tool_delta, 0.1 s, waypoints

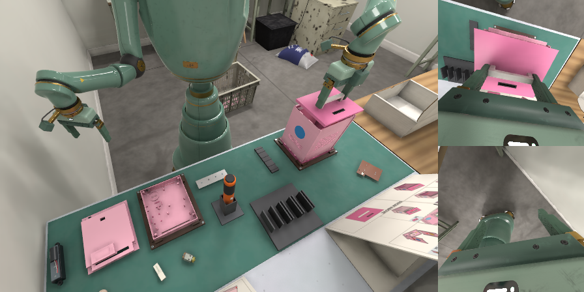R -446 546 469, 0 100 0, -99 0 15, 110. L 347 395 492, 0 100 1, 90 0 44, 87. Camera 637, 1 79 62, 100 -1 0

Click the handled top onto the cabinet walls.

R501500501500500500500 L504501512500500500490
